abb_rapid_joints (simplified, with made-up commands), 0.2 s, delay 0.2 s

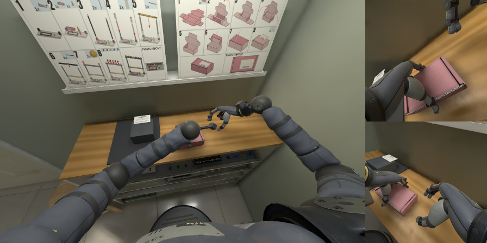R joints 22 54 -19 106 79 -64 15, 506 -238 938, -16 45 -88, 95 32 -1, 62, tips 15 8 124, 24 85 125, 7 86 125, -10 40 66, -21 39 59. L joints 42 -1 -65 93 4 -98 69, 497 -91 864, -1 0 -100, -100 -7 1, 96, tips 15 14 121, 24 -105 124, 6 -107 125, -10 -40 66, -21 -39 60. Torso joints 713. Base. Head -9 49. Camera 127 -12 1421, 65 -10 -75, -15 -99 0
T_ROB_R: MoveAbsJ [22.0,53.7,-19.5,106.5,79.1,-64.3,14.9], v10, fine, tool0;
T_ROB_R: g_MoveTo 62.2;
T_ROB_R: Set_thumb [15.3,8.4,124.1];
T_ROB_R: Set_index [23.6,85.2,125.1];
T_ROB_R: Set_middle [6.7,85.9,124.8];
T_ROB_R: Set_ring [-9.7,40.0,66.3];
T_ROB_R: Set_little [-21.3,38.8,59.4];
T_ROB_L: MoveAbsJ [42.0,-1.2,-65.3,92.6,3.6,-98.0,68.7], v10, fine, tool0;
T_ROB_L: g_MoveTo 96.0;
T_ROB_L: Set_thumb [15.2,13.8,121.1];
T_ROB_L: Set_index [24.1,-105.5,124.4];
T_ROB_L: Set_middle [6.4,-106.5,125.2];
T_ROB_L: Set_ring [-9.7,-40.0,66.2];
T_ROB_L: Set_little [-21.1,-38.8,59.6];
Set_torso [712.5];
Set_base [0.0,0.0,0.0];
Set_head [-8.7,48.8];

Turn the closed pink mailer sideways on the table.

T_ROB_R: g_MoveTo 62.3;
T_ROB_R: Set_thumb [15.4,8.4,124.1];
T_ROB_R: Set_index [23.5,85.4,125.1];
T_ROB_R: Set_middle [6.6,86.0,124.8];
T_ROB_R: Set_ring [-9.7,40.0,66.4];
T_ROB_R: Set_little [-21.2,38.8,59.4];
T_ROB_L: MoveAbsJ [41.9,-1.2,-65.3,92.5,3.5,-98.0,68.7], v10, fine, tool0;
T_ROB_L: g_MoveTo 83.1;
T_ROB_L: Set_thumb [15.3,6.1,124.5];
T_ROB_L: Set_index [24.0,-102.9,125.0];
T_ROB_L: Set_middle [6.4,-97.2,125.7];
T_ROB_L: Set_ring [-9.7,-39.9,65.9];
T_ROB_L: Set_little [-20.9,-38.7,59.6];
Set_head [-8.6,48.7];
